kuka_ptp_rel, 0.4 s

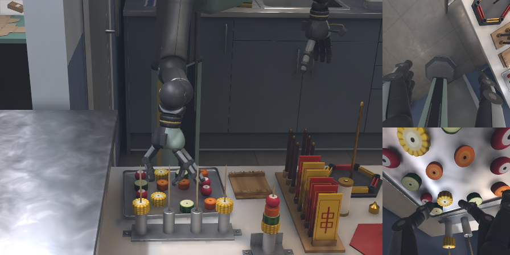R joints 1 11 49 94 20 -88 -89, 332 -675 68, 8 -28 -96, 94 34 -2, 48, tips 0 -34 145, 23 102 129, 0 32 147, -23 102 129. L joints 113 -2 -115 93 -63 21 -85, 481 -61 280, 0 0 -100, 0 -100 0, 126, tips 0 76 145, 23 -74 147, 0 -74 147, -23 -74 147. Torso joints 839. Base. Camera 1195 -1807 855, -52 75 -41, 82 57 2

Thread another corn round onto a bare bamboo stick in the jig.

R: PTP_REL {A1 3.48, A2 0.50, A3 6.06, A4 -2.71, A5 -12.11, A6 -2.62, A7 -14.51}
R: GRIP(48.6)
